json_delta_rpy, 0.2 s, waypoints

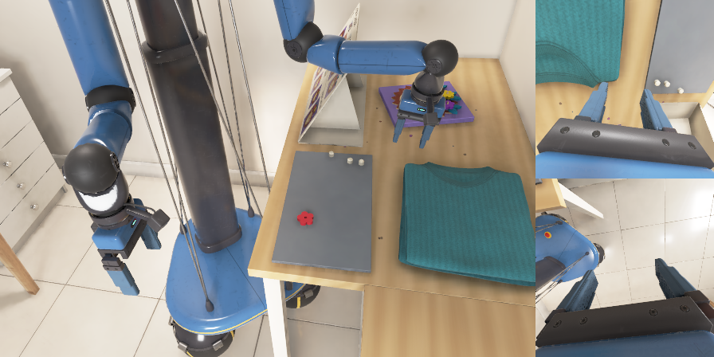R 430 -301 176, 9 4 -100, 76 -64 5, 94. L 389 389 132, -13 -5 -99, -74 -66 13, 54. Base. Camera 977 -297 794, -67 33 -67, 50 86 -8

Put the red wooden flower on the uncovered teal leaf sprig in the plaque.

{"right": {"position": {"x": -0.1, "y": 0.0, "z": 0.1}}, "left": {"position": {"x": 2.6, "y": -54.1, "z": -4.3}, "rotation": {"roll": -5.4, "pitch": -10.9, "yaw": -8.5}}, "base": {"forward": 0.1, "left": 0.2, "turn_left": 0.0}}
